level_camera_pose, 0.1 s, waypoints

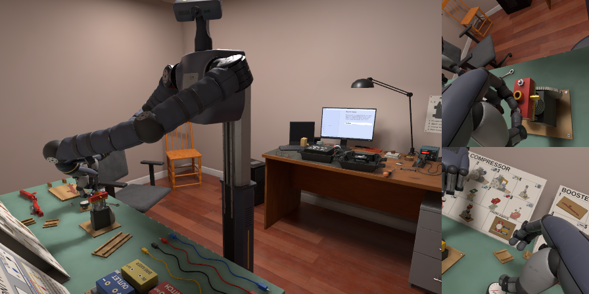R -594 400 1117, 5 81 -58, -52 -47 -71, 46, tips 15 16 124, 24 77 126, 7 77 126, -10 40 66, -21 39 60. L -480 397 922, -1 100 0, -21 0 -98, 0, tips 18 -34 106, 19 -55 108, 6 -45 63, -10 -43 56, -22 -42 51. Base. Camera 1383, 0 23 97, 100 2 0
R352600529505581442448453429046t500500500i500500500m500500500r500500500l500500500 L380599481499600500479500402000t500500500i500500500m500500500r500500500l500500500 B500500500

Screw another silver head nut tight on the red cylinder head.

Rm500501500 L380600481500600500477500403004t500503501i500497500m500500501
